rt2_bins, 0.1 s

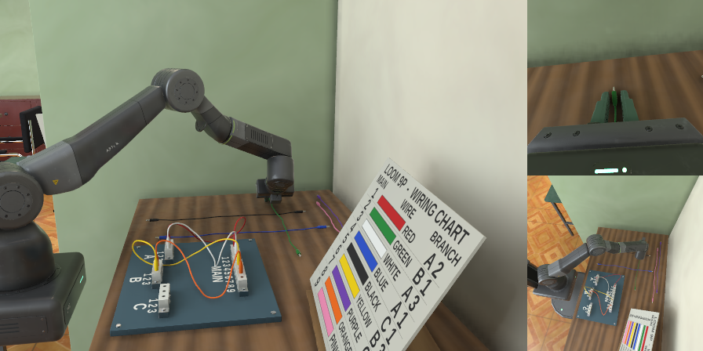R 682 466 15, 2 82 -57, 100 -3 0, 18. Base. Camera 428 -1018 479, 15 96 -25, 99 -16 -1

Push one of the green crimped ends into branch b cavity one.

0 128 128 128 128 128 128 255 128 128 128
